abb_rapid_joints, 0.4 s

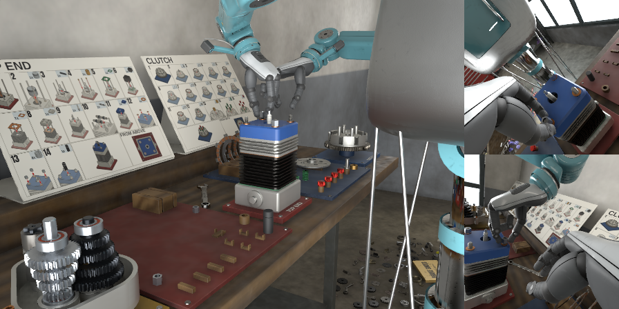R joints 48 8 -28 52 78 -75 -41, 515 -30 210, -32 39 -86, 52 84 19, 21, tips 15 29 125, 21 65 125, 4 65 125. L joints 73 1 -81 32 97 -106 -136, 459 91 204, 1 1 -100, 98 19 1, 5, tips 16 -34 124, 16 -62 126, 7 -45 62. Torso joints 467. Base. Camera -311 704 340, 80 -55 -23, -57 -82 -1
T_ROB_R: MoveAbsJ [47.8,7.7,-28.3,52.1,77.6,-74.8,-40.9], vmax, fine, tool0;
T_ROB_R: g_MoveTo 20.9;
T_ROB_R: Set_thumb [15.0,28.7,124.6];
T_ROB_R: Set_index [20.8,64.7,125.0];
T_ROB_R: Set_middle [4.2,64.6,125.0];
T_ROB_L: MoveAbsJ [72.7,0.7,-80.8,32.3,97.0,-105.6,-135.9], vmax, fine, tool0;
T_ROB_L: g_MoveTo 4.5;
T_ROB_L: Set_thumb [16.0,-33.8,124.4];
T_ROB_L: Set_index [15.6,-61.8,125.5];
T_ROB_L: Set_middle [6.7,-44.7,62.3];
Set_torso [466.5];
Set_base [0.0,0.0,0.0];

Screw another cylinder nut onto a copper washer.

T_ROB_R: MoveAbsJ [47.8,7.7,-28.3,51.9,77.6,-74.7,-41.0], vmax, fine, tool0;
T_ROB_R: g_MoveTo 20.7;
T_ROB_R: Set_thumb [15.5,29.3,124.3];
T_ROB_R: Set_index [20.8,64.7,124.9];
T_ROB_R: Set_middle [4.2,64.8,125.1];
T_ROB_L: MoveAbsJ [65.3,23.5,-73.9,66.2,102.6,-78.2,-83.4], vmax, fine, tool0;
T_ROB_L: g_MoveTo 13.4;
T_ROB_L: Set_thumb [16.0,-27.8,124.4];
T_ROB_L: Set_index [15.1,-66.9,125.5];
T_ROB_L: Set_middle [6.7,-44.2,69.6];
Set_torso [467.4];
Set_base [0.1,-0.1,0.0];
